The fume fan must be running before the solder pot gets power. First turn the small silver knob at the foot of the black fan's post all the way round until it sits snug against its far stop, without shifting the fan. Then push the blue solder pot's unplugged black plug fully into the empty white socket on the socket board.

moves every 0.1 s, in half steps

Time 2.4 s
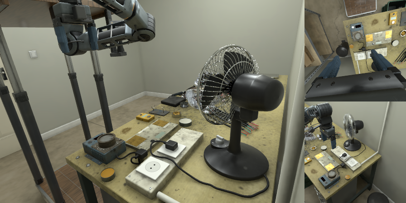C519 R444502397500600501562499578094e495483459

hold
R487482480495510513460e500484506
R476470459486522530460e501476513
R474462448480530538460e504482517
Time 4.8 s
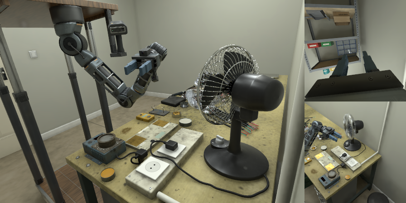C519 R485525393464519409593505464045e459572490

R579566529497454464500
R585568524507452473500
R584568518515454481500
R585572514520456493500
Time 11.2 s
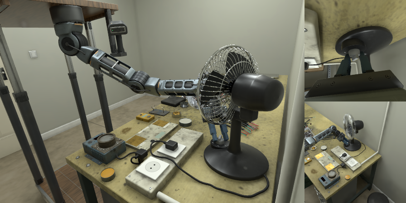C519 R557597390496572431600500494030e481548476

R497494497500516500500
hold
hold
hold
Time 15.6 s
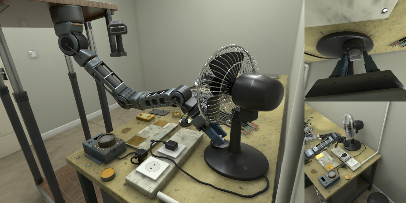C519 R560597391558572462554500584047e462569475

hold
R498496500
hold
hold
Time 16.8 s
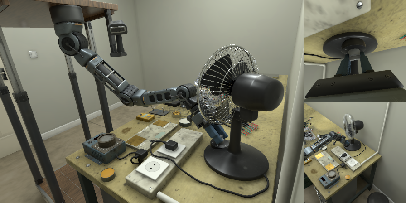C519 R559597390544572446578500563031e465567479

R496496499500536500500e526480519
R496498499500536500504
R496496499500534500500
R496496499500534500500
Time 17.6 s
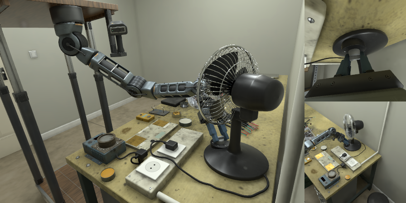C519 R558597390509572431599500514031e476555480

R496496499500536498500
R496496499502534499500
R496496499502530499500
R496496499500526498500
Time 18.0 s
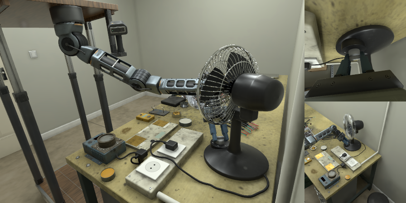C519 R557597390492572431599500490031e483546475

R498496500500516498500
hold
R498496500500504498500
hold
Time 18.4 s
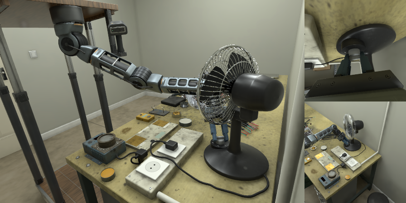C519 R557597390489571431599501486031e484542473

hold
hold
hold
hold
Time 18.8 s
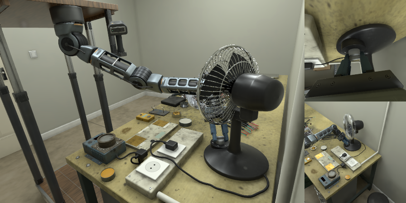C519 R557597390489571431599501486031e484542472

hold
hold
hold
hold
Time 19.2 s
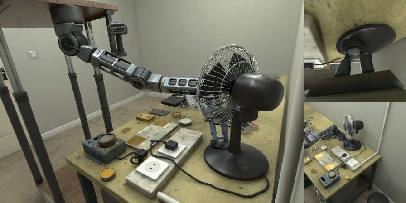C519 R557597390489571431599501486031e484542472

hold
hold
hold
hold
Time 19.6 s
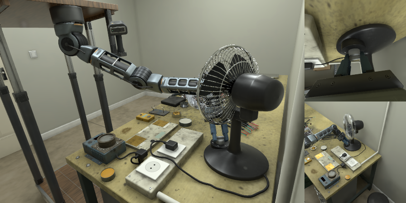C519 R557597390489571431599501486031e484542472

hold
hold
hold
hold
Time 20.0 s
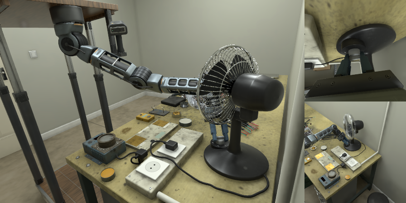C519 R557597390489571431599501486031e484542472

hold
hold
hold
hold
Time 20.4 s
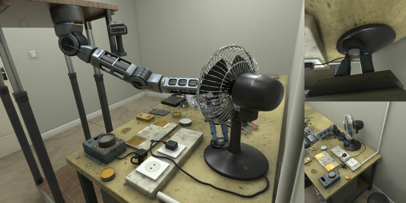C519 R557597390489571431599501486031e484542472

hold
hold
hold
hold
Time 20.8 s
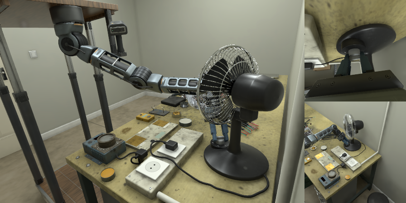C519 R557597390489571431599501486031e484542472

hold
hold
hold
hold
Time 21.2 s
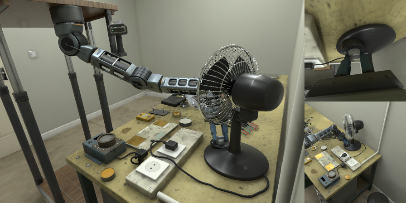C519 R557597390489571431599501486031e484542472

hold
hold
hold
hold
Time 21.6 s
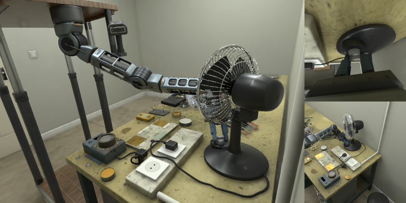C519 R557597390489571431599501486031e484542472

hold
hold
hold
hold
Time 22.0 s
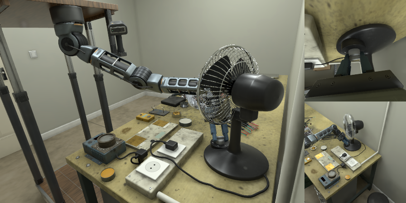C519 R557597390489571431599501486031e484542472

hold
hold
hold
hold
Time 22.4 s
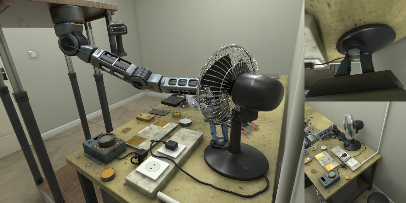C519 R557597390489571431599501486031e484542472

hold
hold
hold
hold
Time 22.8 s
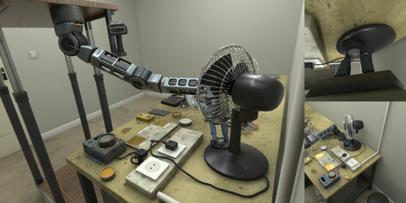C519 R557597390489571431599501486031e484542472

hold
hold
hold
hold
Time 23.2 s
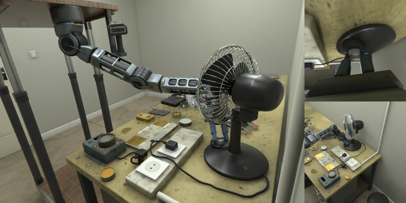C519 R557597390489571431599501486031e484542472

hold
hold
hold
hold
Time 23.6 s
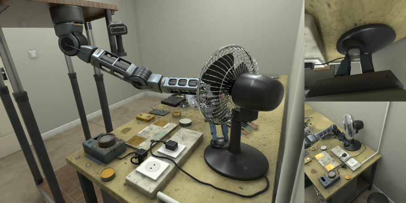C519 R557597390489571431599501486031e484542472

hold
hold
hold
hold
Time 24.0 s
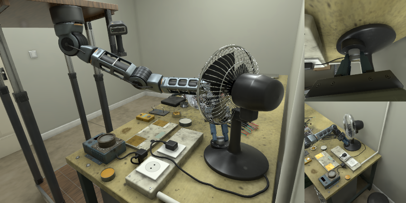C519 R557597390489571431599501486031e484542472

hold
hold
hold
hold
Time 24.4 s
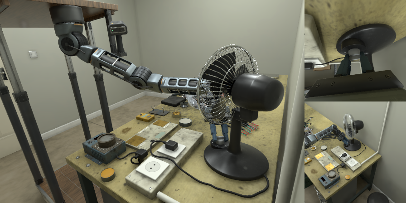C519 R557597390489571431599501486031e484542472

hold
hold
hold
hold
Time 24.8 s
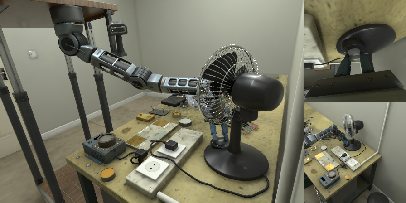C519 R557597390489571431599501486031e484542472

hold
hold
hold
hold
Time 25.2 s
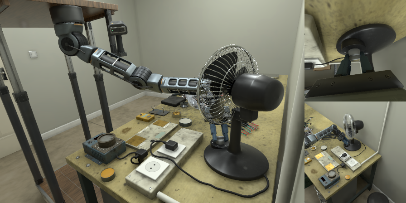C519 R557597390489571431599501486031e484542472

hold
hold
hold
hold
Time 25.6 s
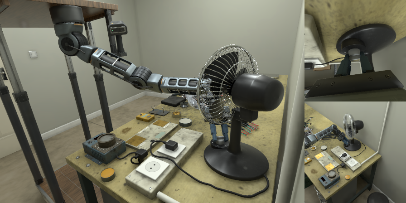C519 R557597390489571431599501486031e484542472

hold
hold
hold
hold
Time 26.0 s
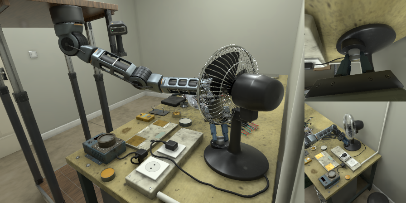C519 R557597390489571431599501486031e484542472

hold
hold
hold
hold
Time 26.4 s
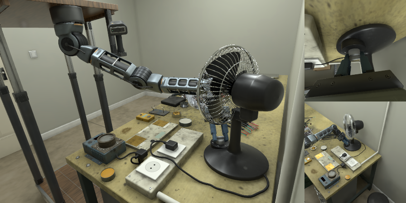C519 R557597390489571431599501486031e484542472

hold
hold
hold
hold
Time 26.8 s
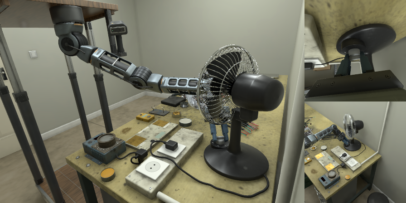C519 R557597390489571431599501486031e484542472

hold
hold
hold
hold
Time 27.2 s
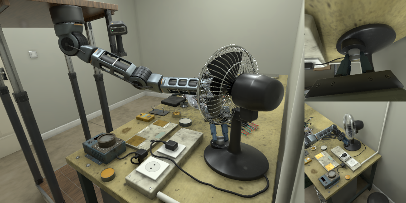C519 R557597390489571431599501486031e484542472

hold
hold
hold
hold
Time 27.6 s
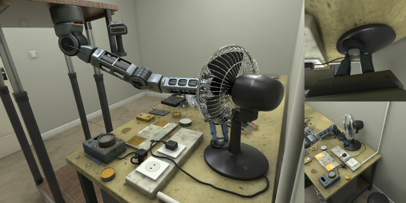C519 R557597390489571431599501486031e484542472

hold
hold
hold
hold
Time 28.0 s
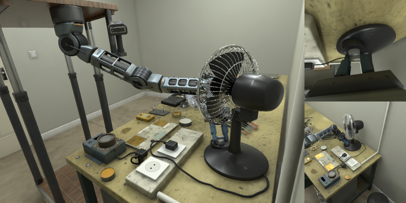C519 R557597390489571431599501486031e484542472

hold
hold
hold
R498496500500502498516
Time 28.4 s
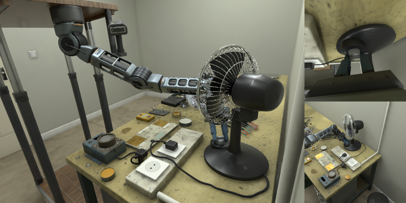C519 R557597390489571431599501486031e484542472

hold
hold
hold
hold
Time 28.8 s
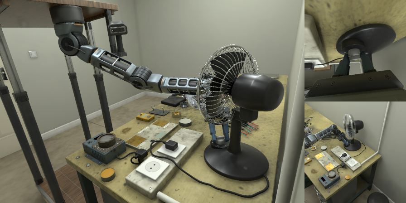C519 R557597390489572431599501485037e484542472

R498496501
hold
hold
R497486512
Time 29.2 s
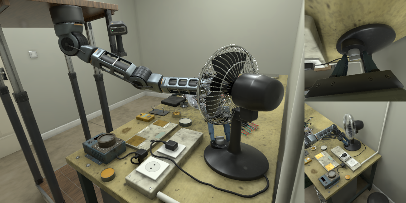C519 R557597390489572431599500485047e485542472

R497470534
R484458547505502497500
R456456544513508497500e484532562
R427464529520512495500e480534555
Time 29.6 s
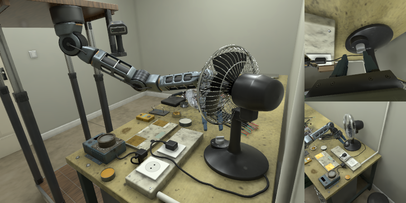C519 R551588399489576436598499481047e482548483

R408476513526514494500
R396484502529516493500
R396486496529516493500
R396490494529516493500
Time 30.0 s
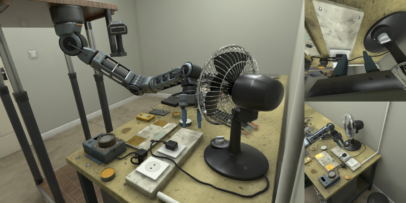C519 R530585400488588455596498471047e477555489

R397494490529516493500
R398498486529516491500
R397504482529518491500
R399510476527518490500e498500477
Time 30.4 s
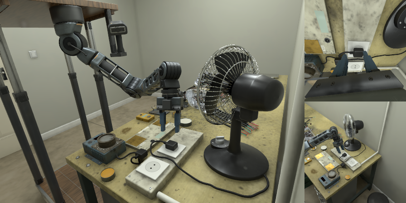C519 R508586397491597476591498459047e474558487

R404514471525516490500e515482483
R409514470523516491500e533462486
R414516472521516491500e540448481
R426514475518514492500e538446475
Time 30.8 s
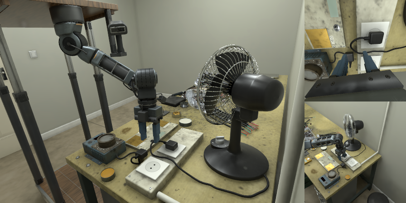C519 R489590391497600493585499448047e480551483

R443510481514510495500e524462471
R464504489507506496500e510484478
hold
R496496499
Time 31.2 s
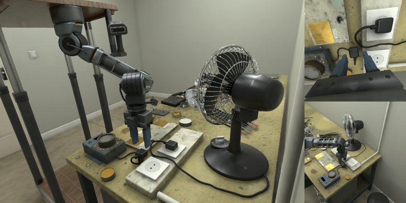C519 R482591389500600498583499445047e483547479

hold
hold
hold
hold
